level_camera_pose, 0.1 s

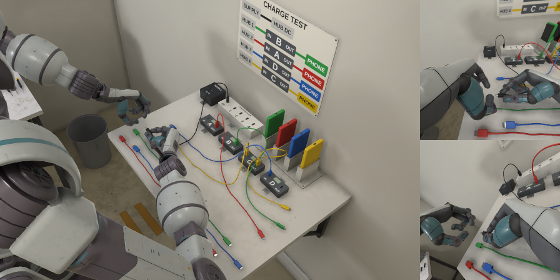R -222 1041 1014, -72 34 61, 65 1 76, 0, tips 26 45 153, 24 71 155, 9 54 83. L -265 1009 1053, 36 89 -27, -61 0 -79, 9, tips 24 -37 133, 27 -80 136, 9 -54 93. Base. Camera 1882, 0 73 69, 100 0 0
R445760504428534561565501576000t500500500i500500500m500500500 L434752513536589473439500421009t500500500i500500500m500500500 B500500500

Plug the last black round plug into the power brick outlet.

Rt502514496i503486496m500500501 L431750516540587470439500421009
